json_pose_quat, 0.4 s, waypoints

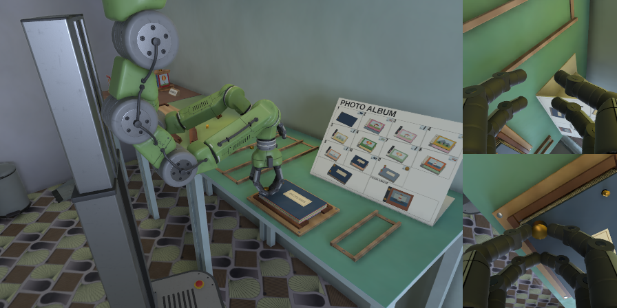R 386 -124 50, -1 -8 -100, 99 -16 0, 14, tips 18 -15 146, 18 15 146, -18 6 143, -18 -6 143. L 523 107 111, 67 -14 -73, 74 -3 68, 30, tips 18 23 146, 18 -23 146, -18 -23 146, -18 23 147. Base. Camera 68 -895 611, 23 86 -46, 96 -28 -5
{"right": {"position": [0.386, -0.124, 0.050], "rotation": [0.028, 0.761, 0.647, -0.032], "gripper": 0.014, "thumb": [0.018, -0.015, 0.146], "index": [0.018, 0.015, 0.146], "middle": [-0.018, 0.006, 0.143], "ring": [-0.018, -0.006, 0.143]}, "left": {"position": [0.523, 0.107, 0.111], "rotation": [0.297, 0.685, 0.630, 0.214], "gripper": 0.030, "thumb": [0.018, 0.023, 0.146], "index": [0.018, -0.023, 0.146], "middle": [-0.018, -0.023, 0.146], "ring": [-0.018, 0.023, 0.147]}, "base": [0.000, 0.000, 0.000]}

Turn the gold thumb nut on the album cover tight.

{"right": {"position": [0.384, -0.123, 0.051], "rotation": [0.026, 0.788, 0.614, -0.033], "gripper": 0.021, "thumb": [0.018, -0.018, 0.147], "index": [0.018, 0.018, 0.147], "middle": [-0.018, 0.011, 0.144], "ring": [-0.018, -0.010, 0.143]}, "left": {"rotation": [0.297, 0.685, 0.630, 0.213], "gripper": 0.031, "index": [0.018, -0.023, 0.147]}}
